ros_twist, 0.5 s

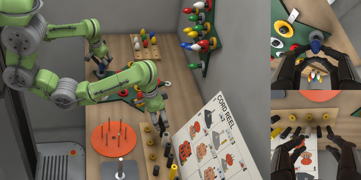R 541 -270 972, 34 0 -94, 0 100 0, 61, tips 18 -38 147, 18 38 147, -18 38 147, -18 -37 146. L 342 173 911, 24 24 -94, -71 70 0, 20, tips 18 17 145, 18 -19 145, -18 -4 141, -18 5 141. Base. Camera 292 -1079 1879, 13 73 -67, 99 -12 6

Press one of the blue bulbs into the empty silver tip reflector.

right_twist: {linear: {x: -0.001, y: 0.000, z: 0.000}, angular: {x: 0.00, y: 0.00, z: 0.00}}
right_gripper: {position: 0.061}
right_thumb: {thumb_x: 0.000, thumb_y: 0.000, thumb_z: 0.000}
right_index: {index_x: 0.000, index_y: 0.000, index_z: 0.000}
right_middle: {middle_x: 0.000, middle_y: 0.000, middle_z: 0.000}
right_ring: {ring_x: 0.000, ring_y: 0.000, ring_z: 0.000}
left_twist: {linear: {x: 0.011, y: 0.009, z: 0.009}, angular: {x: 0.00, y: 0.00, z: 0.03}}
left_gripper: {position: 0.028}
left_thumb: {thumb_x: 0.000, thumb_y: 0.057, thumb_z: 0.024}
left_index: {index_x: 0.000, index_y: -0.077, index_z: 0.039}
left_middle: {middle_x: 0.000, middle_y: -0.059, middle_z: 0.036}
left_ring: {ring_x: 0.000, ring_y: 0.060, ring_z: 0.036}
cmd_vel: {linear: {x: 0.000, y: 0.000}, angular: {z: 0.000}}
